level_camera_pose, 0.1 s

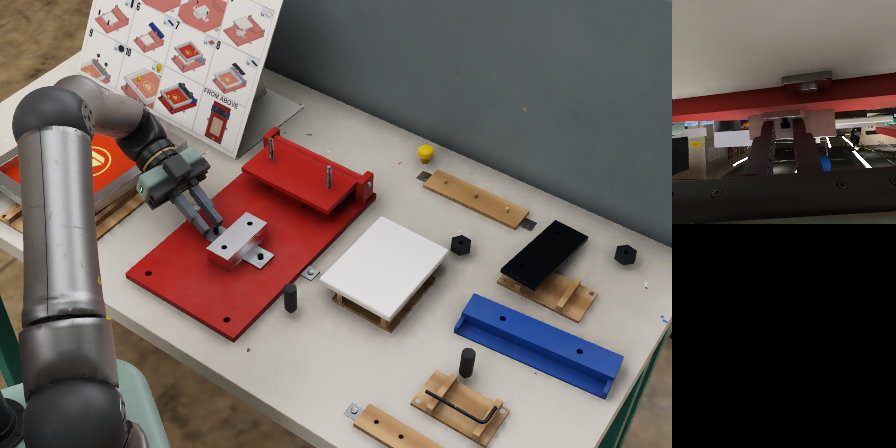R -202 1088 1078, 63 43 -65, 72 0 70, 17. Base. Camera 1121, 0 71 70, 100 0 0
R450772519563543435572500570017 B500500500

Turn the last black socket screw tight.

R450772519566547441567501575017
